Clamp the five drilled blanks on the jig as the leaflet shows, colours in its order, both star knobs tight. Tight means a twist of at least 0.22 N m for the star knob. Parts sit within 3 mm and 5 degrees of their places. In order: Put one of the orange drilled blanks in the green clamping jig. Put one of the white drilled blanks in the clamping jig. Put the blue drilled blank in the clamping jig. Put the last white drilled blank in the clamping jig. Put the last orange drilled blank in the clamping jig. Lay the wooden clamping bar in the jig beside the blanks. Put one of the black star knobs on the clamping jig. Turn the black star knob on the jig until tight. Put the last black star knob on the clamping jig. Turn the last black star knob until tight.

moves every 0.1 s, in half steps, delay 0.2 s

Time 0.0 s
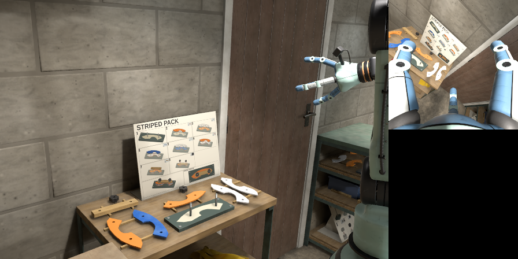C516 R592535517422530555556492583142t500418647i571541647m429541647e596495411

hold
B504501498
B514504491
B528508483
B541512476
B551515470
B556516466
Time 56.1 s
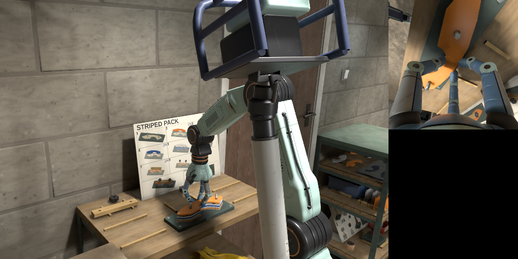C516 R506647528499600498436501577025t500476647i516510645m486510644e551537471

hold
hold
R500500500t500509496i499496498m500496499
R500498500t500499500i499500500m501500500
Rt500498500i502501500m498501500
Rt500496500i504502500m496502500
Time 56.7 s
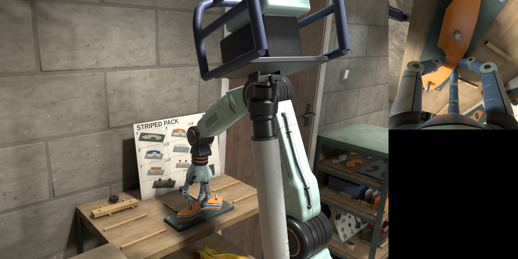C516 R507647528499600498436501577026t500475647i516511644m486511644e551537471

Rt500491499i511505501m488505501
Rt500487499i516507502m483508502
Rt500491500i512506502m486506502
R500494500t500497500
R500482500i503501500
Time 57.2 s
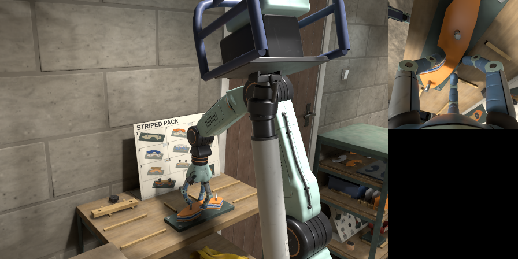C516 R506647528499600498436500577055t500462647i529517646m471518646e551537471

R496466500503500502500
R482448499509500508500i501500500
R462446498518500517500m499500500
R435464497528502528500
R415486494536502537500
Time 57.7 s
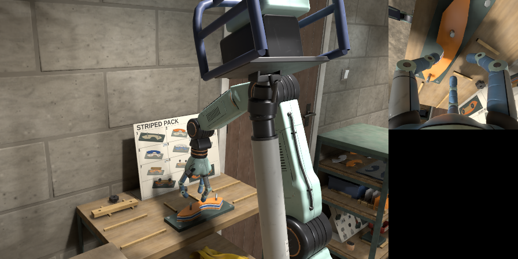C516 R502637528492600506436491576058t500462647i532518646m468518647e555535465

R404498495538502546500
R401502495532500544500
R400502497519500534500
R395506497507498523500
R394512499494498506500
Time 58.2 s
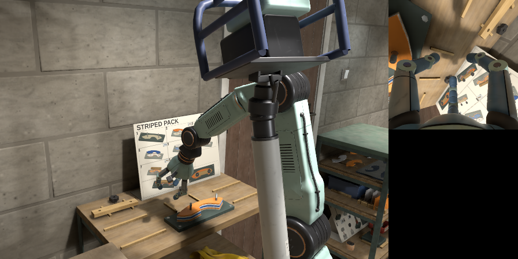C516 R476635528460586533448449569059t500462647i532518646m468518647e557534461

R393520500482500487500
R392526502473500470500
R394528503469500461500
R404526502470500460500
R416524502474502462500
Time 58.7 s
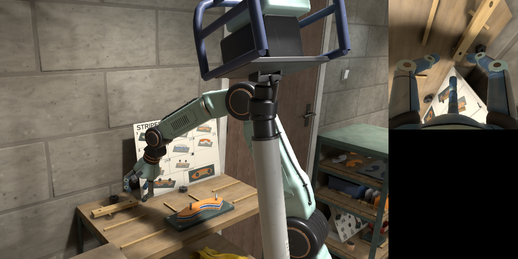C516 R447640527474595517442471576059t500462647i532518646m468518647e532547475

R436518502480502470500
R453514501485500478500
R476506502493500489500
R492502502498500496500
hold
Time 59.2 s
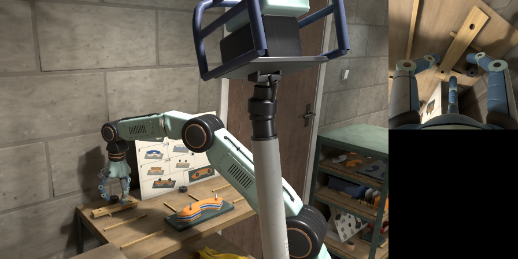C516 R432645527500600500439500579059t500462647i532518646m468518647e508572485

hold
R497506501
R496516500
R498524499
R500526500
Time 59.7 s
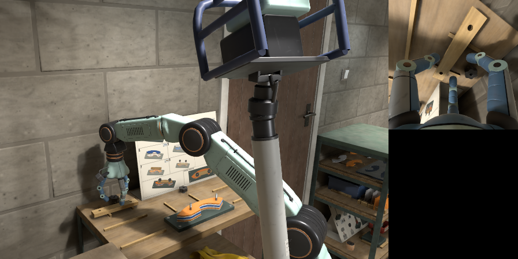C516 R432647527500600500438500579059t500462647i532518646m468518647e507573486

R500522500
R500516500
R500510500
hold
hold
